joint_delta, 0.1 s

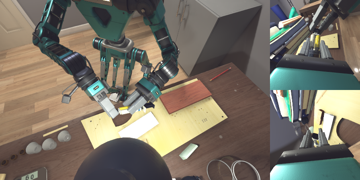R joints 70 -11 -69 69 -123 53 93, 497 267 159, 30 71 -63, -20 -60 -77, 26. L joints -10 24 28 127 -111 59 -59, 447 309 145, 86 -43 -28, -51 -74 -44, 35. Torso joints 135. Camera 619 428 603, -46 -24 -85, -40 91 -4

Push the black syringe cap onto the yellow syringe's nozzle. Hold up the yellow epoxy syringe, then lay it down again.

R499503501502499496498516 L498500502499502501500490
